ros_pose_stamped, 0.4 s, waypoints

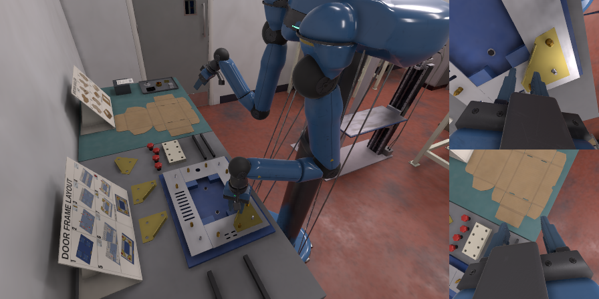R 394 -445 289, 48 -34 -81, -57 -82 0, 60. L 253 231 89, -2 -2 -100, -95 33 1, 30. Base. Camera 358 791 861, -7 -76 -64, -100 7 3
right_pose: {position: {x: 0.3939, y: -0.4451, z: 0.2893}, orientation: {x: 0.906, y: -0.286, z: 0.297, w: 0.094}}
right_gripper: {position: 0.0604}
left_pose: {position: {x: 0.2529, y: 0.2312, z: 0.0891}, orientation: {x: 0.580, y: -0.814, z: 0.003, w: 0.011}}
left_gripper: {position: 0.0305}
base: {forward: 0.0000, left: 0.0000, turn_left: 0.000}

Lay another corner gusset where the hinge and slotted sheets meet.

right_pose: {position: {x: 0.3947, y: -0.4450, z: 0.2889}, orientation: {x: 0.906, y: -0.286, z: 0.296, w: 0.094}}
left_pose: {position: {x: 0.3306, y: 0.2794, z: 0.1430}, orientation: {x: 0.799, y: -0.595, z: 0.080, w: 0.034}}
base: {forward: 0.0000, left: 0.0001, turn_left: -0.001}
